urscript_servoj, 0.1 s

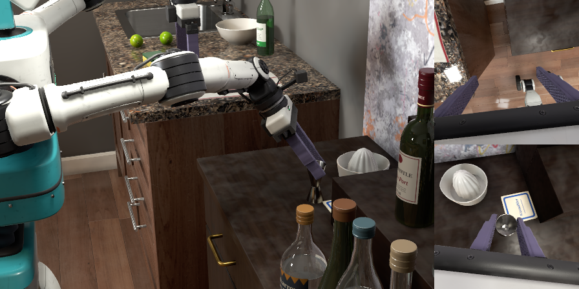R joints 97 -3 -117 53 -103 67 -94, 685 -42 81, 52 -21 -83, -37 -93 0, 43. L joints 107 52 -87 94 -78 106 -135, 467 284 237, 0 0 -100, 0 -100 0, 128. Torso joints 363. Camera 171 -1310 745, 20 89 -41, 97 -24 -4
servoj([1.6917, -0.0606, -2.0391, 0.9337, -1.8025, 1.1656, -1.6343]) # right
rq_move(170) # right
servoj([1.8687, 0.9020, -1.5131, 1.6433, -1.3590, 1.8449, -2.3638]) # left
rq_move(0) # left
set_torso([0.363])

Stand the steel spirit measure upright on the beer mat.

servoj([1.7113, -0.0507, -2.0249, 0.9237, -1.7872, 1.1769, -1.6673]) # right
rq_move(190) # right
